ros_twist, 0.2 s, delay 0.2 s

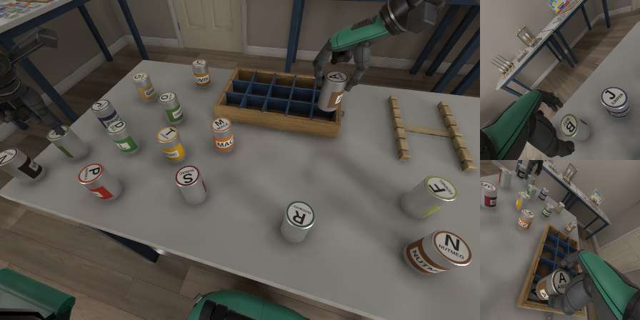R 626 -43 958, 2 1 -100, 25 97 1, 43, tips 15 17 124, 24 74 126, 6 75 125, -10 43 56, -22 42 51. L 368 571 931, 0 1 -100, -26 -97 -1, 69, tips 15 -5 124, 24 -89 126, 6 -88 125, -10 -40 66, -21 -39 59. Base. Head 17 43. Camera 153 24 1243, 57 21 -79, 29 -96 -5

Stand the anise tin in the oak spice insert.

right_twist: {linear: {x: 0.001, y: 0.002, z: -0.136}, angular: {x: 0.04, y: 0.01, z: 0.00}}
right_gripper: {position: 0.028}
right_thumb: {thumb_x: 0.000, thumb_y: 0.000, thumb_z: 0.000}
right_index: {index_x: 0.000, index_y: 0.000, index_z: 0.000}
right_middle: {middle_x: 0.000, middle_y: 0.000, middle_z: 0.000}
right_ring: {ring_x: 0.000, ring_y: 0.000, ring_z: 0.000}
right_little: {little_x: 0.000, little_y: 0.000, little_z: 0.000}
left_twist: {linear: {x: -0.001, y: 0.000, z: -0.089}, angular: {x: 0.00, y: 0.00, z: 0.00}}
left_gripper: {position: 0.069}
left_thumb: {thumb_x: 0.000, thumb_y: 0.000, thumb_z: 0.000}
left_index: {index_x: 0.000, index_y: 0.000, index_z: 0.000}
left_middle: {middle_x: 0.000, middle_y: 0.000, middle_z: 0.000}
left_ring: {ring_x: 0.000, ring_y: 0.000, ring_z: 0.000}
left_little: {little_x: 0.000, little_y: 0.000, little_z: 0.000}
cmd_vel: {linear: {x: 0.000, y: 0.000}, angular: {z: 0.00}}
head: {pan: 0.00, tilt: 0.00}
